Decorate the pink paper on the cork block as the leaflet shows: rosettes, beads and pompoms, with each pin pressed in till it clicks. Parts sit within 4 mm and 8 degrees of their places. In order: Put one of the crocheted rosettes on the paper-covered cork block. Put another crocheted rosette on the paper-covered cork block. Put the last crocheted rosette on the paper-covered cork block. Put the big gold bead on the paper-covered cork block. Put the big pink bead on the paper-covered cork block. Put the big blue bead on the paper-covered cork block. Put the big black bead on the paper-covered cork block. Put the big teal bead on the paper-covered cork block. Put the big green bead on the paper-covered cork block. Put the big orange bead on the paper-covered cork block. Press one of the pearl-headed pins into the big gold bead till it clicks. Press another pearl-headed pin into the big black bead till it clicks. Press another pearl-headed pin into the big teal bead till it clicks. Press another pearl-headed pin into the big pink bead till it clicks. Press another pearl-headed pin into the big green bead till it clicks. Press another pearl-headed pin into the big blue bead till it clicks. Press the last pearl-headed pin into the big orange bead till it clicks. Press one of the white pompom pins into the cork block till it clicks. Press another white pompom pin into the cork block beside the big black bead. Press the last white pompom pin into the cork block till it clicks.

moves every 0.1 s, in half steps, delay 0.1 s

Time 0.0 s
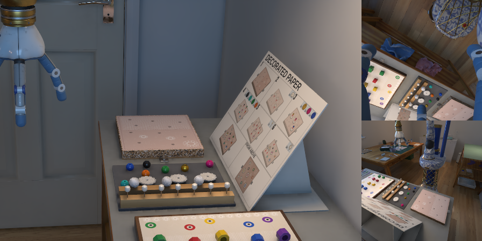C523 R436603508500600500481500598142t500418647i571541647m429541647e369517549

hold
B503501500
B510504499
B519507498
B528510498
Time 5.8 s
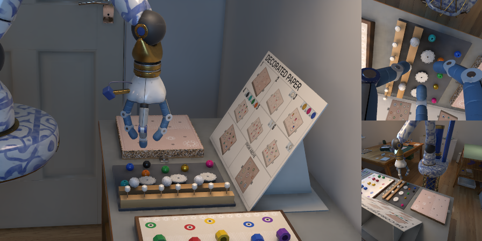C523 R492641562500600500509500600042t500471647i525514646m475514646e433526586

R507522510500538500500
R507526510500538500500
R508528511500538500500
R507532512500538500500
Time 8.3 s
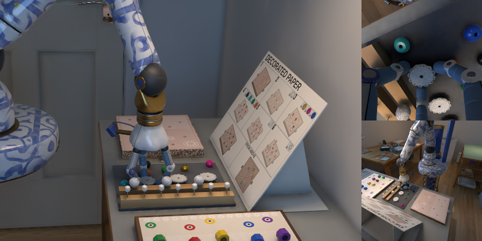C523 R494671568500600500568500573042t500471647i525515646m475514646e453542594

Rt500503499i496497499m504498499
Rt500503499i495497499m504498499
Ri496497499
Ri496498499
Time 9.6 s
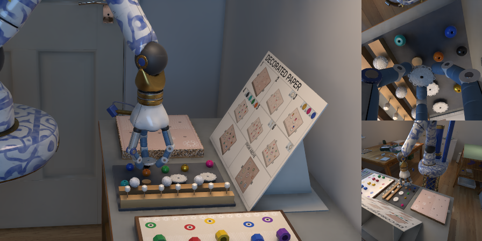C523 R494659573501600500568499573035t500474646i522513646m478513646e445536596

R501486599e469502553
R502498606
R502500606501500502500
R502500606
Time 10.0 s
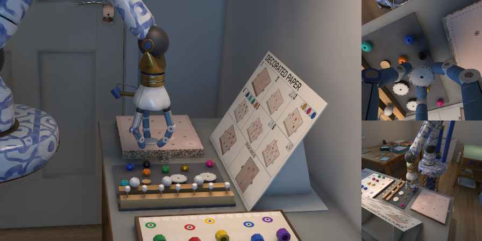C523 R494656594500600500568500573035t500474646i522513646m478513646e438535606

R504500605m503497499
R502500606500500500500e481518549
R504498605e482520551
R502498606e483522545
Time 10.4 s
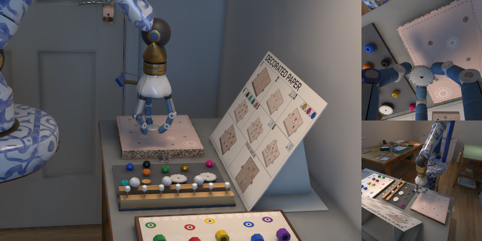C523 R494656617499600500568501573035t500474646i522513646m478512646e434538616

R504500605e486524542
R502500606e486528542
R502500606e488530541
R504500600e491532539
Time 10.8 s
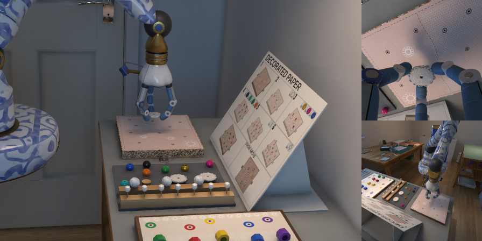C523 R495655639499600500568501573035t500474646i522513646m478512646e431544626

R504500593
R502498576i498497499
R501498552
R501500527
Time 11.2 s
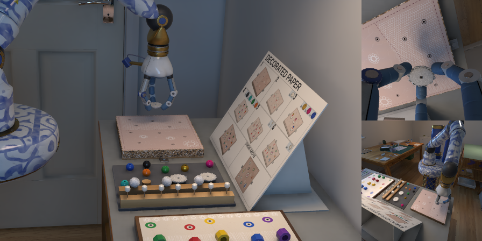C523 R495655657499600500568501573035t500474646i522512646m478512646e429550633

R501500511
hold
hold
hold
hold
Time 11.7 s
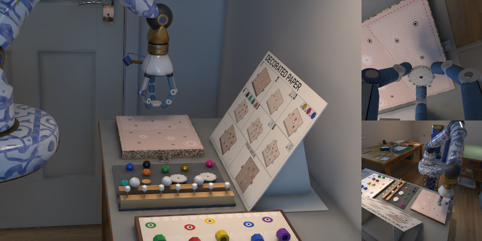C523 R495656660499600500568500573034t500474646i522512646m478512646e429552634

R496506500
R490514503
R490530503499502498500
R495544503
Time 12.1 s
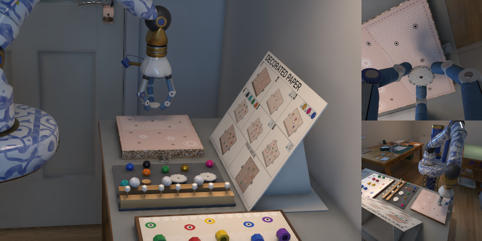C523 R494658660500600500568500573034t500474646i522512646m478512646e429552635

R496544502
R498534501
R500522500
R500514500i497499499m501499499
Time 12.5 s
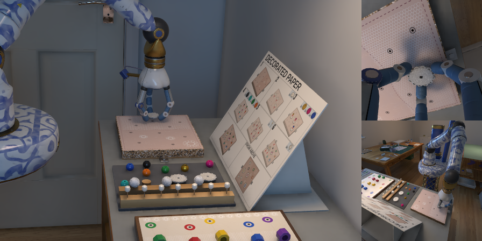C523 R493666660500600500569500572034t500474646i522512646m478511646e431556637

R500508500t500501500i499500500m501500500
Rt500499500i501500500m499500500
Rt500498500i502501500m499501500
Rt500497500m498501500
Rt500497500i503502500m497502500
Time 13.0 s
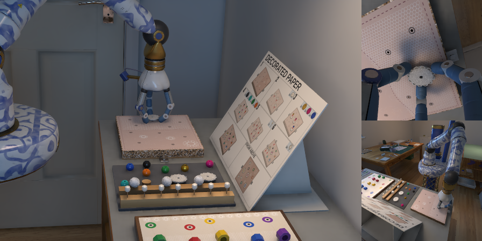C523 R493667660500600500569500572036t500473646i523512646m478512646e431557637

Rt500494501i506504501m493504501
Rt500493501i507505501m492505501
Rt500493501i507505501m492505501
Rt500494500i506504501m494505501
Rt500495500i505504501m495504501
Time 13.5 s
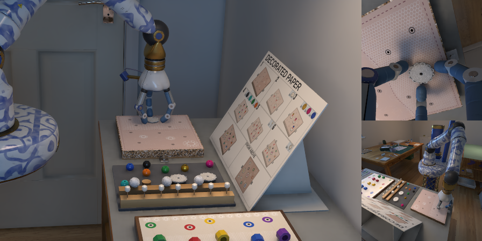C523 R493667660500600500569500572048t500467646i528515646m472515646e431557637

hold
Rt500501500i499500500m501500500
Rt500505499i496498499m504498499
hold
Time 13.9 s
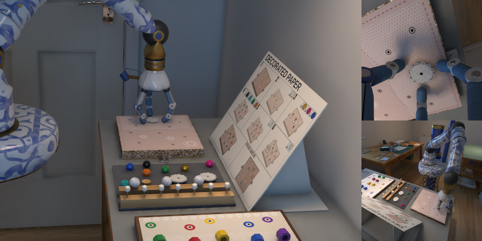C523 R493667660500600500569500572054t500464646i529517646m470517646e431557637

R500502500m504498499
R499488498t500502500
R500474496i498499500m502499500
R504462478i498499500m502499500e491476487
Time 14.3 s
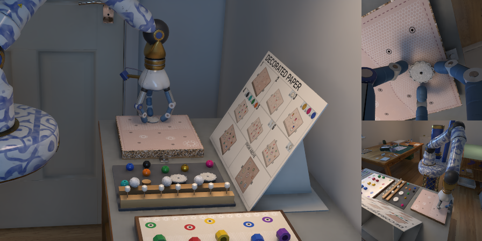C523 R493666660500600500569500572045t500468646i526515645m474515645e431556637

R508462455t500501500i498499500m502499500e496470480
R515476426500502500500t500499501i501501501m499501501e508468468
R522490402t500502500i499499500m502499500e520472462
R525498389500504500500t500500501i502501501m498501501e527476461
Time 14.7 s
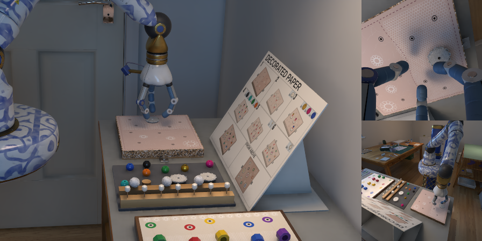C523 R496660649501600500569499572043t500468646i525515646m475515646e431550632

R524500387i502501501m498501501e528480460
R521500387e530484459
R522500388498502501500e532488458
R520500403498504501500e529492462
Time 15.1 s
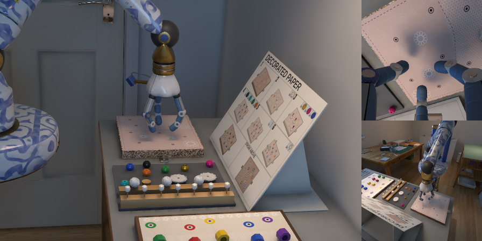C523 R501660625501600500571499571045t500469647i526515646m474515647e437545623

R511500444e518496479
R502498483500500500500e504498495
R500500500
hold
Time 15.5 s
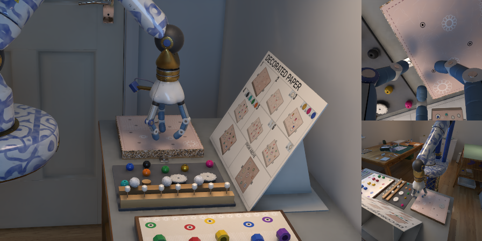C523 R503660615500600500571500570046t500469647i527516647m473516647e441544618

hold
hold
R502492490
R504486478
R509486454500502500500
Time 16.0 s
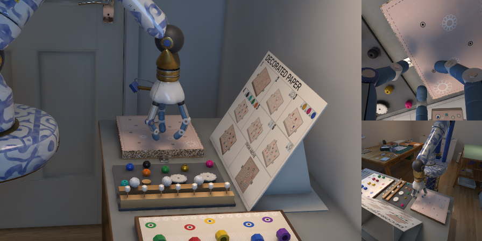C523 R503659614500600500571500570046t500469647i527516647m473516647e441544618

R514492429
R518498411500502500500
R520504403500502500500
R521508400500502500500e536510462
